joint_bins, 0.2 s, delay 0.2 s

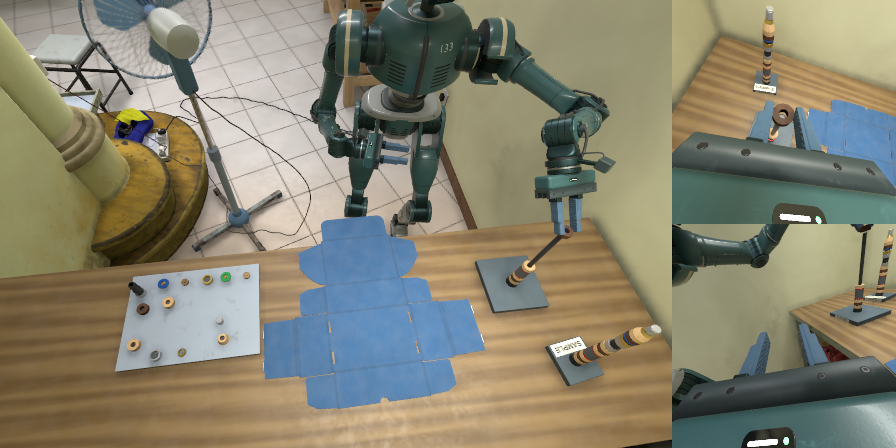R joints -12 13 -8 128 -87 70 -65, 303 -18 162, 11 99 1, 99 -11 1, 42. L joints 79 47 -59 95 42 -85 -126, 634 305 309, 74 21 -64, 28 -96 0, 29. Torso joints 382. Base. Camera 1092 -183 967, -54 -3 -84, -7 100 1

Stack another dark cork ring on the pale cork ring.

128 128 128 128 128 128 128 97 120 130 126 131 123 135 133 48 128 128 128 128
